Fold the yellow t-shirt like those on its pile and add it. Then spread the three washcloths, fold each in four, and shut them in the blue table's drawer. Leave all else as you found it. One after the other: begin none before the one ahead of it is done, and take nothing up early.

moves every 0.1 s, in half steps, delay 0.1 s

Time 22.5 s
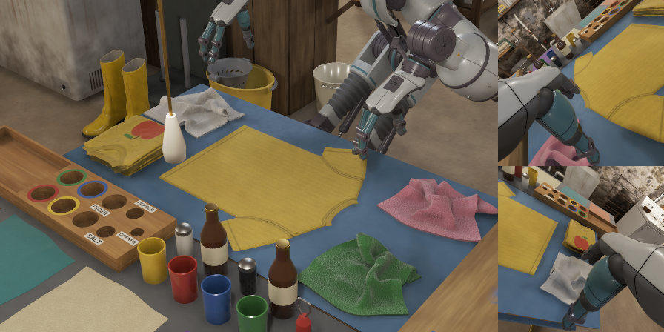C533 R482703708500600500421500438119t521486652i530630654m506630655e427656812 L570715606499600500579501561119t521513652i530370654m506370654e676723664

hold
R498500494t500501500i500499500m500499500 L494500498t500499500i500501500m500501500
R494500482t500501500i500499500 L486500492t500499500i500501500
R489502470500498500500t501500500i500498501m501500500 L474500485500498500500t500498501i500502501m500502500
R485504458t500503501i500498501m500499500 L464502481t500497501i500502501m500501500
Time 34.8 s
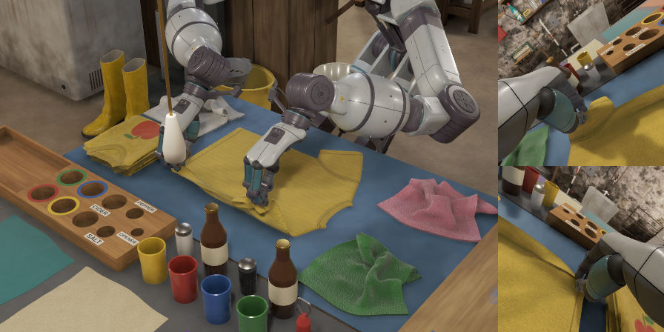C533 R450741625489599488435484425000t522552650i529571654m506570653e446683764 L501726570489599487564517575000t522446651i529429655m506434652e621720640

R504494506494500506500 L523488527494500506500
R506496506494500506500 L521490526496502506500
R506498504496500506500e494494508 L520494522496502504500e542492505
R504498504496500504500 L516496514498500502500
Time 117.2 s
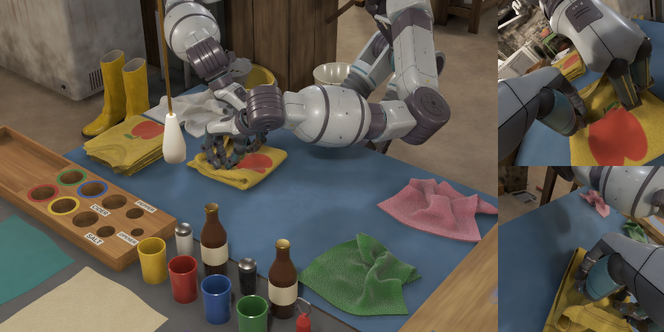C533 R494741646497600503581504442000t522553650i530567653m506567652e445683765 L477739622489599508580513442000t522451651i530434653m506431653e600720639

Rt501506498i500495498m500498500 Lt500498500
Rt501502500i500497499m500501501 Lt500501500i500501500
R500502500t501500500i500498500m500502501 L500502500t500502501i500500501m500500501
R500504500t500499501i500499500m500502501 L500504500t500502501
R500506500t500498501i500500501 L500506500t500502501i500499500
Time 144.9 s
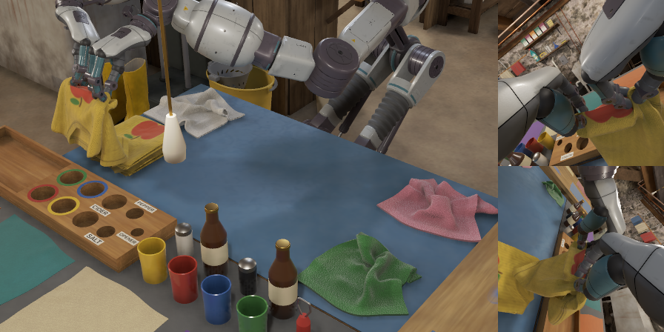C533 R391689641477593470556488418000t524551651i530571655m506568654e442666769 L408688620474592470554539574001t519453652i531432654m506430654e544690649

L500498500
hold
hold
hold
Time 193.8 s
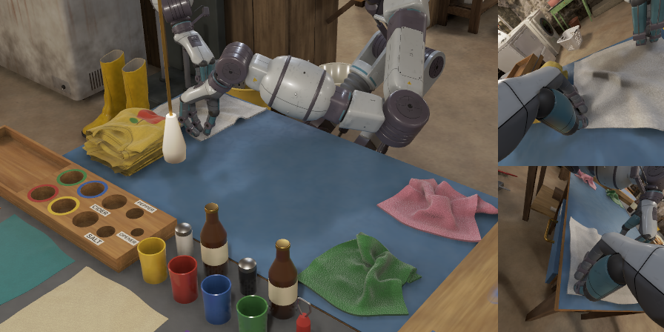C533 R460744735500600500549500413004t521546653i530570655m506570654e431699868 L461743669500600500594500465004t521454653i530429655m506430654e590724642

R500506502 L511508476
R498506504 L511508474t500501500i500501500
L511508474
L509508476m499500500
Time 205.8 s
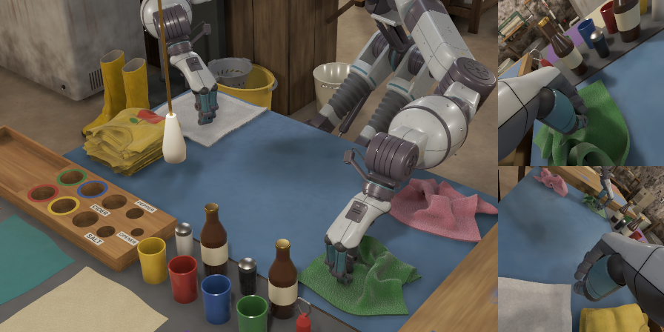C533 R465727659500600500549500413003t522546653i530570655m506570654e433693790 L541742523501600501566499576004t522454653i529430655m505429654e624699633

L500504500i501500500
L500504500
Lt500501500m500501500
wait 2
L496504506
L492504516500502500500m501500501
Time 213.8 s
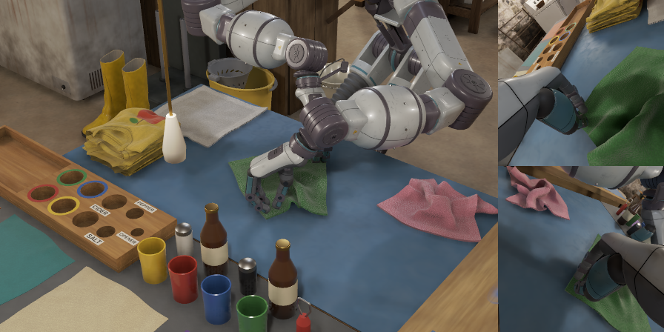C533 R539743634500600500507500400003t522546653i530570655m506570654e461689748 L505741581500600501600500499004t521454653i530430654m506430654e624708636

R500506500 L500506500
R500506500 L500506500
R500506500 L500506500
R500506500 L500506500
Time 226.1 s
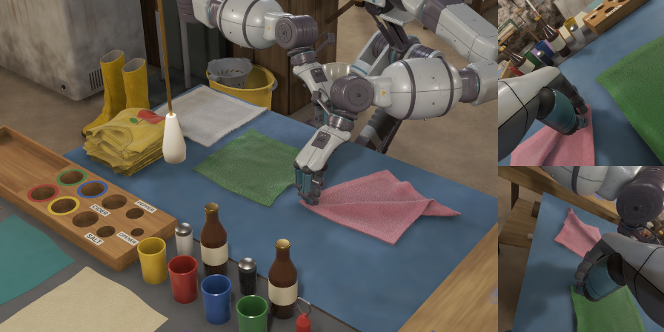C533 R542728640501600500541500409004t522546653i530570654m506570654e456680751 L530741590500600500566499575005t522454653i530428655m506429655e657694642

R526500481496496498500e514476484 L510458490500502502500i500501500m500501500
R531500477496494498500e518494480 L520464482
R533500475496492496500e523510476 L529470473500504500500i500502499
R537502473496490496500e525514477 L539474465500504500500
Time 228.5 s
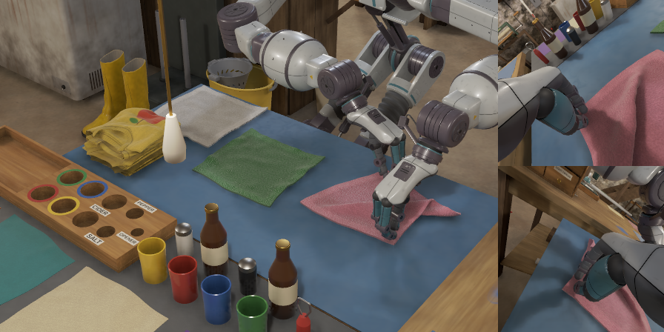C533 R578742613511599489564484425004t522546653i530570654m506570654e488695729 L570741556500600500575500566004t522454653i530430654m506430655e673676649

hold
R500502500 L500502500
R500504500 L500504500
R500506500 L500506500
R500506500 L500506500
R502506500 L500506500
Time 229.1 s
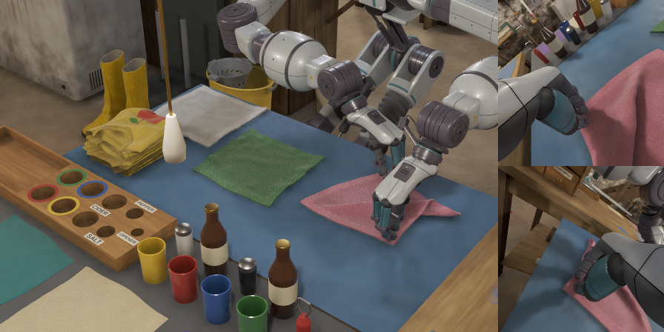C533 R578743613511599489564484425004t522546653i530570654m506570654e488695729 L570742556500600500575500566004t522454653i530430654m506430654e673677649

R502506500 L500508500
L500508500
Lt499500500
Rt500499501
hold
Lt500501500
R500506498 Lm499499500
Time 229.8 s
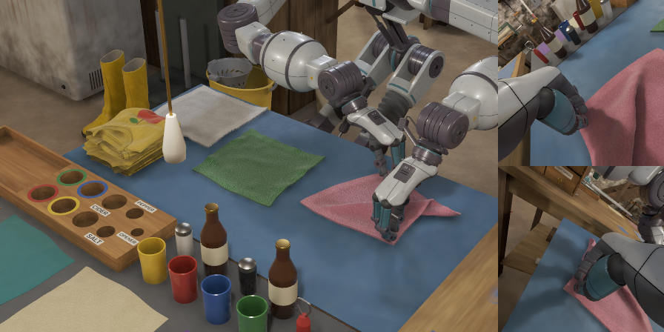C533 R579743613511599489564485425003t521546653i530570654m506570654e488695729 L570742556500600500575500566004t521454653i530430654m506430654e673677649

Rt501499500
R498506502500498500500
R494506506500496500500 L500508500
R490506512500496500500t501498501
R486506516500496500500t501496501 L500508498i500499501m500499501
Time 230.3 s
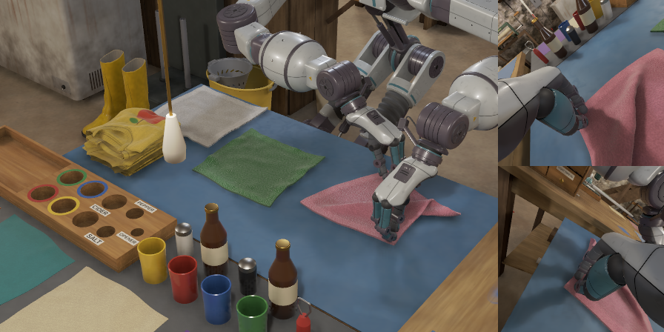C533 R578744614511599489566485426001t521548652i530570654m506570654e487696730 L570742556500600500575500566004t521454653i530430654m505430654e673677649

R484508518500494500500
R482508520500494498500t500495501 Lm501499501
R482510520502494498500t500494502 L498508498
R480510520502494500500t500493502
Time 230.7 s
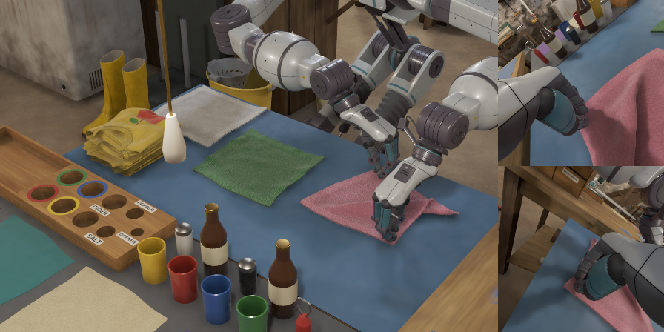C533 R574744619512599489569484429000t522549652i530570654m506570654e482698733 L570742556500600500575500566004t521455653i530431655m506430654e673677649

R482510522502494500500t500492502 Lt500500501
R482512522500494500500t500491502 L498508498
R480512522500494500500t500490502 L498508496i500497501
R480512522502492500500t499489503 Li500497500
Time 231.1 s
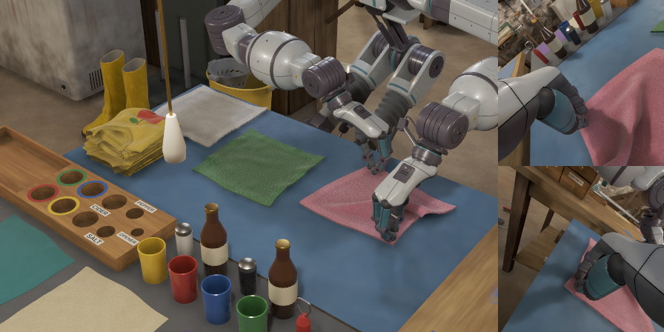C533 R571744623512599489572484433000t522550652i530570654m506570654e477700736 L570742556500600500575500566004t521455654i530431655m506430654e672678649

R480512522502492500500t499488503 L498508496
R480512522502494500500
R480514520502494500500t500488503 Lt500500499i500497501m499498501
R482514520502494500500t500487503 L498508496
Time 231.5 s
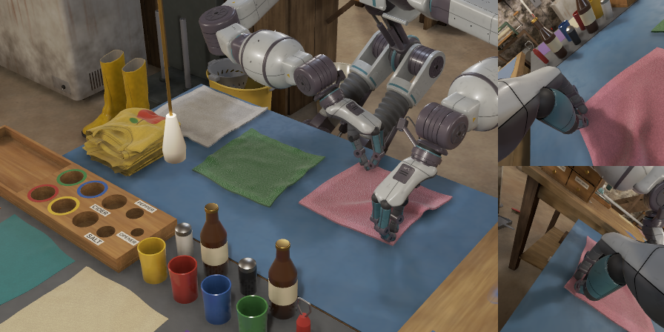C533 R568744627513599490575484436001t521549652i530570654m506570654e474701739 L570742556500600500575500566004t521454654i530430654m506430654e672678649

R484514516502496500500
R488512512502496500500t500486503
R492512506
R494514502t500486503
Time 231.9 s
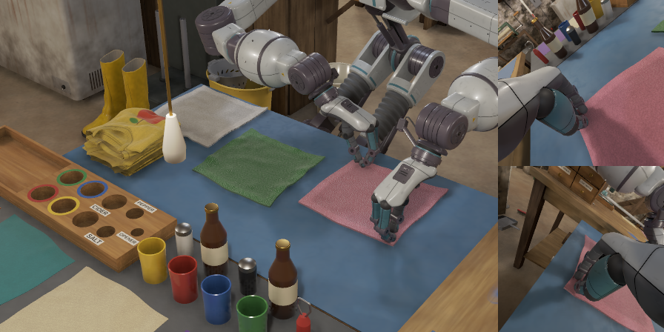C533 R565744630513599491577484439003t521547653i530570654m506570654e472702741 L569742555500600500575500566004t521454653i530430654m505430654e672678649

Rt500487503
R496514500
R496512500i500501500m500501500
R494496500500502502500t501487503e490474502 L496494498m500498501
R490474498500506502500t501487503e482440500 L494476500t500501501i500497501m500497501
R484460498500510502500m500501500e480434502 L490464502t500501500
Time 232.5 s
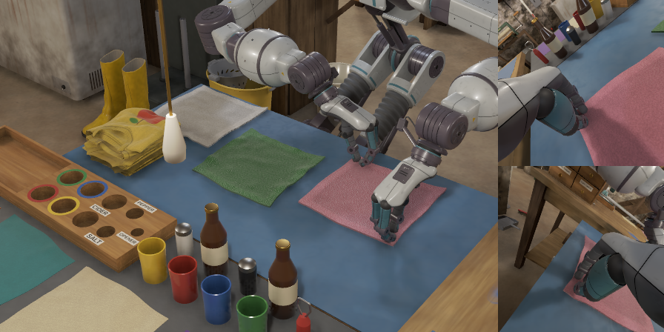C533 R565743631512599491577485438009t521541654i530571654m506571654e471700741 L569742555500600500575500566005t521454653i530429655m505429655e672678649

R480456502502514504500t500504499i500501500 L488460506t500501500i500500499m500500499
R472462503502518504500t500509497m500501500 L480464512t500501500m500500499
R462470503502524500500t500511497 L474474513m500501499
R450476503504526500500t500505498i500502500m500502500 L466480515t500502500i500499500m500499500
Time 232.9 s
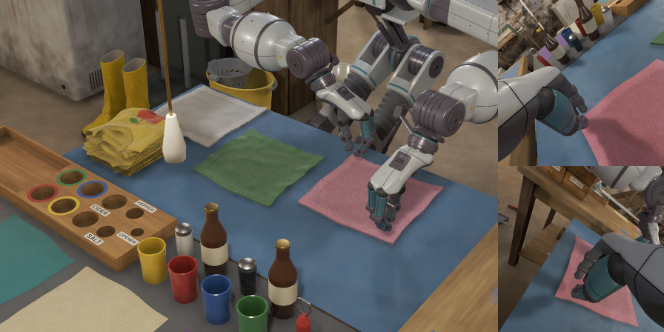C533 R559734631508599491569487429011t522540654i530572654m506572654e465686743 L566733557500600500575500566008t521456653i530428654m505428654e671679648

R440478507504526500500 L462482519
R434480509504526500500t500499500m500502500 L459482523t500502500i500498500m500498500
R428482510504526500500t500498500i500502500m500502500e465470533 L455484527i500499500
R424484510504526500500e465468535 L451486527i500498500m500498500
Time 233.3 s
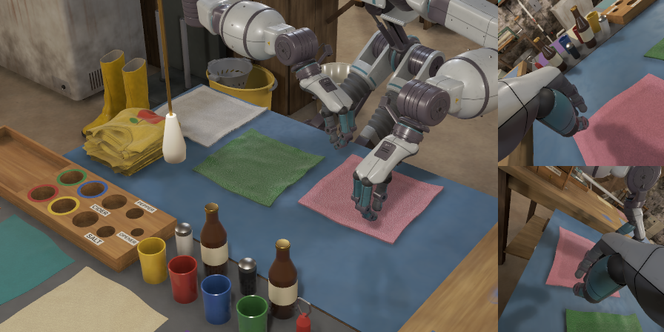C533 R546729632507599492554490416011t522542653i530573654m506574654e458680750 L557729561500600500575500566011t521458653i530426654m505426654e667682646

R422486510504526500500 L449490529t500501500i500499500
R420490510504526500500t500499500i500501500m500501500 L449492529t500502500i500498500
R418490510504526500500t500498500i500502500m500501500 L447492529t500501500i500499500
R418492508504526502500m500501500 L447492531t500502500i500499500m500499500
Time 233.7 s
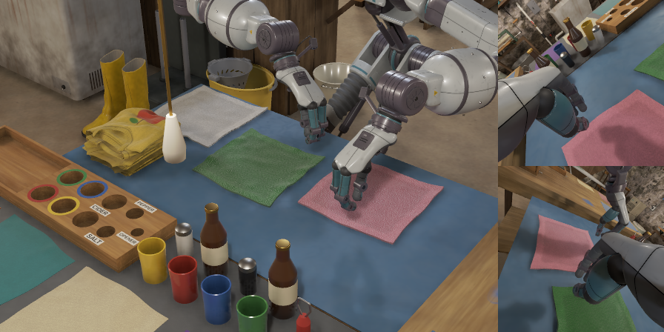C533 R529727634506600494536492407014t522541653i530575654m506575654e451676757 L546727567500600501575500566014t521459653i530425654m505425655e661688643

R420494508504526502500m500502500e477476530 L449494531
R424496506504528500500t500499500 L451496529t500502500i500498500m500498500
R430496502504528500500t500499500i500501500m500502500 L453500529i500499500
R432500500504528502500 L453500529t501502500i500498500m500498500
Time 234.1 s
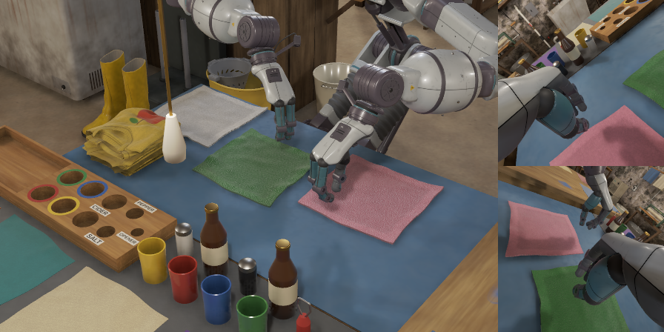C533 R513725635504600495519495402017t521539653i530576654m506577654e447673762 L537726573500600501575500566016t521461653i530424654m505424655e656692642

R434502499504528502500t500498500i500502500m500501500 L455502527498502500500t501501500i500499500
R434504497502528502500m500501500e492488512 L455504527t500502500i500498500m500498500
R434506497502528502500m500501500e494486510 L455504527500500500500t500501500e470514491
R436508497502530502500t500499500i500501500m500501500e496488508 L455508529t500502500
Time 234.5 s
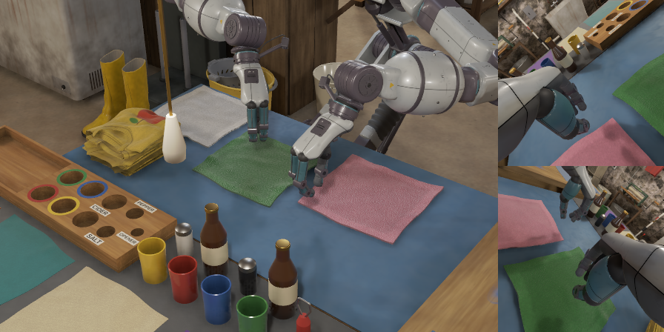C533 R497726634503600497495497400021t521537653i530578654m506579654e444670766 L525726579500600500576500565021t521463653i530422654m505421655e648697639

R438510495502530502500t500499500i500502500m500502500 L457508529t500501500
R438512493502528502500t500498500 L455514529t500501500i500499500m500499500
R436516493502528502500 L455516529
R438520491502530502500m500501500 L455516529t500502500i500498500m500498500
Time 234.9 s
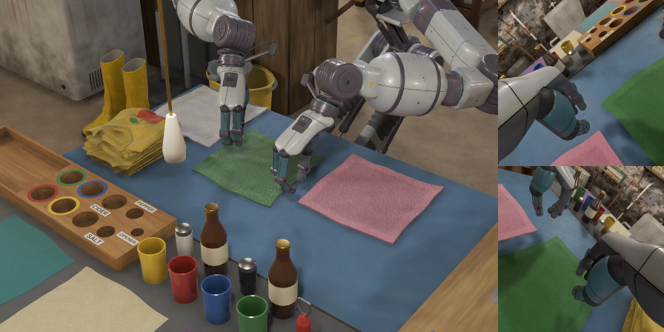C533 R483728633502600499474499403024t521536653i530580654m506580654e444670766 L516729586500600500576500565023t521464653i530421654m505420655e640701638

R438520491502530502500t500499500i500501500m500501500e504502494 L455516529t500501500i500499500
R442520491502528502500t500499500m500501500e506498490 L459516529t500502500i500498500m500498500
R446518491502524502500i500502500m500501500e508500486 L461516527
R458516491502520502500t500499500 L470514521
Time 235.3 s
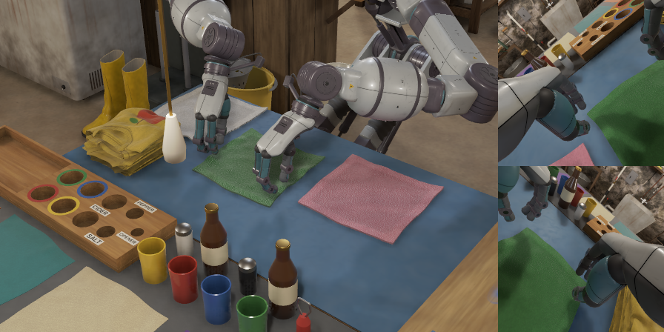C533 R470733631501600500454501411026t521535653i530581654m506581654e445671764 L506732592500600500576500565026t521465653i530419654m505418655e633706637

R468514493500516502500 L476512515
R482510496500510502500 L488508510
hold
L500500500
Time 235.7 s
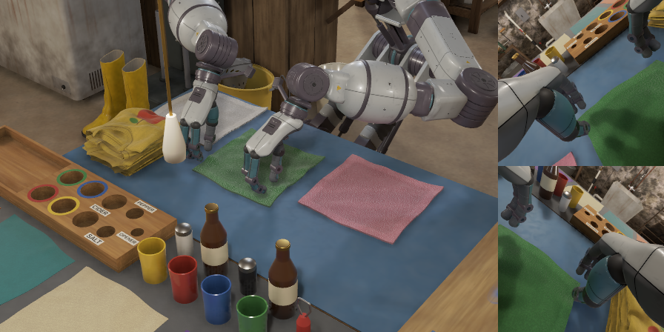C533 R464735629501600501445501416027t521534653i530582654m506582654e446672763 L502734594500600500576500565028t521466653i530418654m505418655e631707637

hold
R500500500
R500506500 L500504500
R502512500498500502500 L502510500498500502500
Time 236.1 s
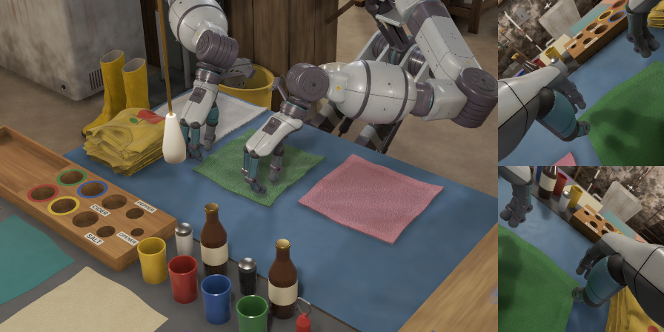C533 R464735629500600501445501416028t521534653i530582654m506582654e446672763 L502734594500600500576500565028t521466653i530418654m505418655e631707637

R506516500 L502516500
R506518500498498502500 L502518502
R506522498 L502520502500500502500
R504524500498500500500 L504520502498500502500
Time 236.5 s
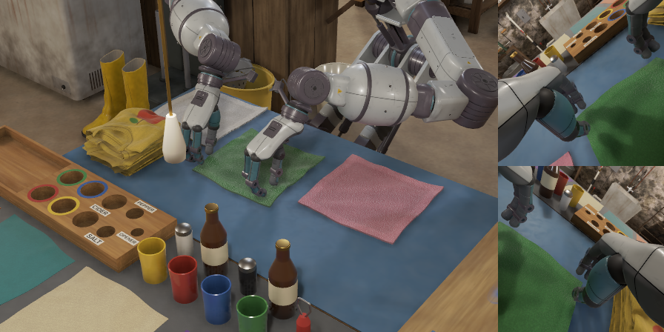C533 R465739629499600499446499416028t521534653i530582654m506582654e446674763 L502738595499600499576501565028t521466653i530418654m505418655e633708637

R506520500498500500500 L504518500
R504516500498500502500e500502500 L502514500
R502510500 L500508500500500502500
hold
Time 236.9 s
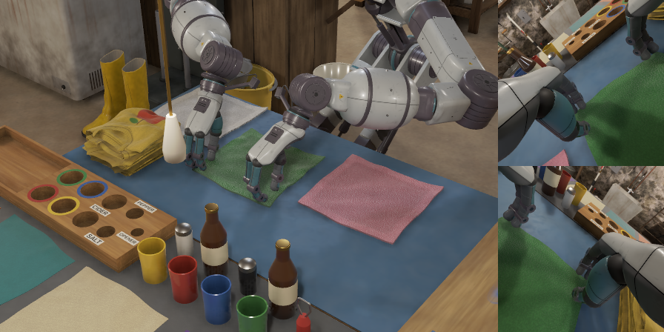C533 R466743629498600498446497416028t521534653i530582654m506582654e446676763 L503741595498600498576502565028t521466653i530418654m505418655e634709638

hold
hold
hold
R500502500 L500504500
R500504500 L500506500
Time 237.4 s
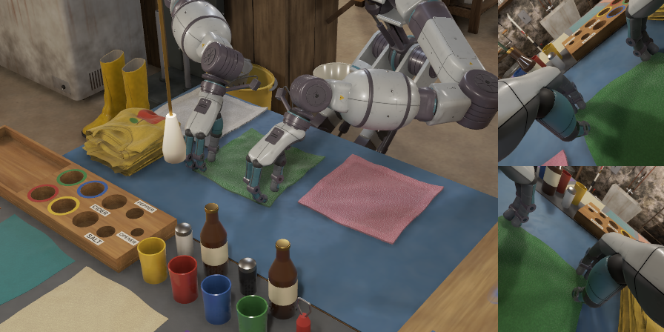C533 R466743629498600498446497416028t521534653i530582654m506582654e446676763 L503741595498600498576503565028t521466653i530418654m505418655e634709638

R500508500 L500508500
R500508498 L500506500
R500508498 L500506500
R500508500 L500508500
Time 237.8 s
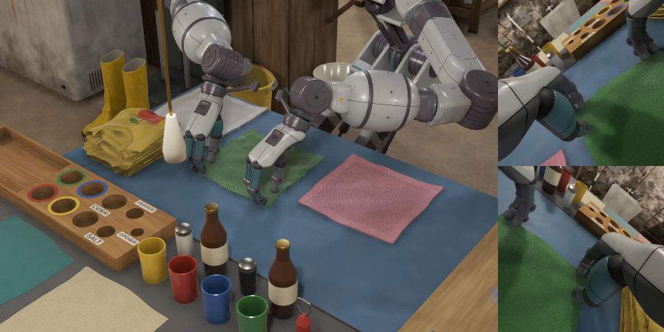C533 R466744629498600498446497416028t521534653i530582654m506582654e446677763 L503742595498600498576503565027t521466653i530418654m505418655e634710638

Rt501500500
Lm501500500
L500508500t501502500
R500508498m500499500 Lt501500500m500501500
Rt501501500i500498500m500498500 Lt500499500
R500508500t501506499i500497499m500498499 L500510500t501492499i500504499m500503499
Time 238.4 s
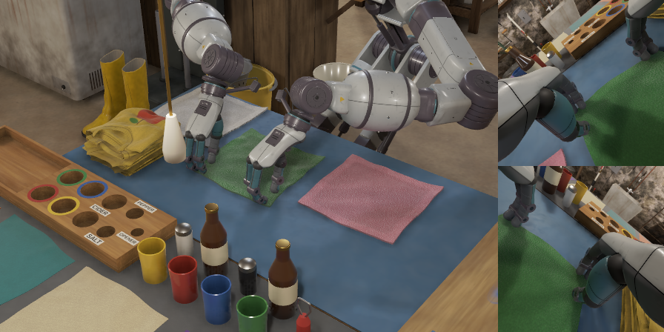C533 R466744629498600498446497416027t521534653i530582654m506582654e446677763 L503743595498600498576503565027t521465653i530418654m506418655e634710638

R502508502t502516496i500491498m500495498 L502510500t502483496i500510498m500505498
Rt503525493i499486496m500492497 L502508500t503475492i500515496m500508497
R500508500t503522493i499487496 L502508500t502478493i499514496m500508498
R500506502i500491497m500494498 L502506502m500506499
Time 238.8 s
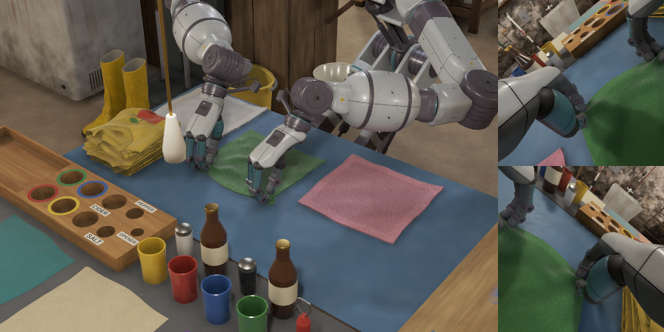C533 R467745629498600498446497416002t523551649i529573652m506575652e446677763 L503743595498600498576503565002t523449649i530427652m506425652e635710638

R502504504t501512496i500491498m500495500 Lt501488496i499510497m500504499
R502506502m500496500 L502506502t502487495i500511496m500504499
R502506502t501512496i500489497m500496500 L502508500i500513496m501504499
R502508502t501514495i500488496m501495499 L504508500t502487495m501505499
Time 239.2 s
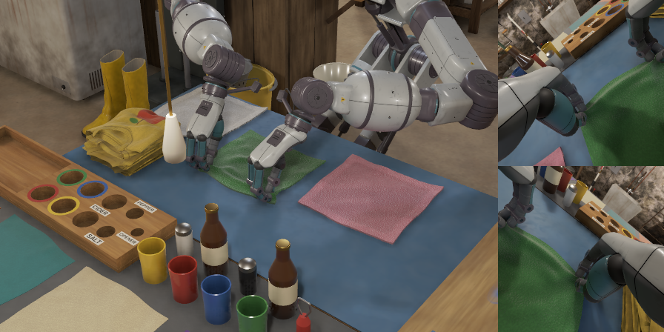C533 R467745630498600497446497416000t523552649i530573653m506571652e446677763 L504743595497600498576503565000t523447649i529427653m506429652e636710639

Ri500487496 L504510502t502486495
R500508504t501515495 Li500514496
R502510504t501515494i499486495m500495498 L502510502t502485494i500514495m500505498
L502510502i500515495
